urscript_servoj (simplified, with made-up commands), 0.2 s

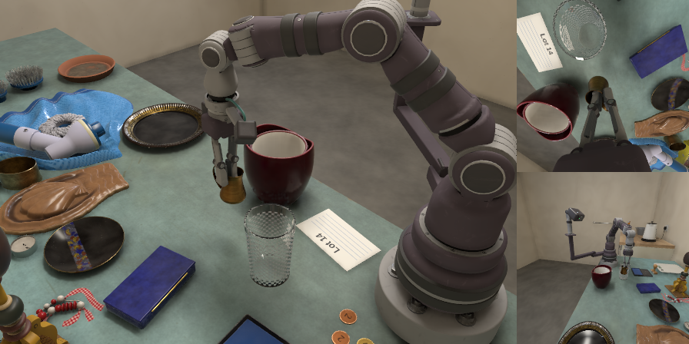R joints 21 40 0 72 0 68 29, 304 -115 145, 1 0 -100, 76 65 0, 4. Camera 231 424 550, 4 -80 -60, -100 -4 -1
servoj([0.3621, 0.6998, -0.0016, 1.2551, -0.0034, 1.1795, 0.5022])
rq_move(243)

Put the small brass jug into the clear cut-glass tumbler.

servoj([0.2925, 0.4007, 0.0329, 1.5725, 0.0304, 1.1698, 0.5547])
rq_move(254)
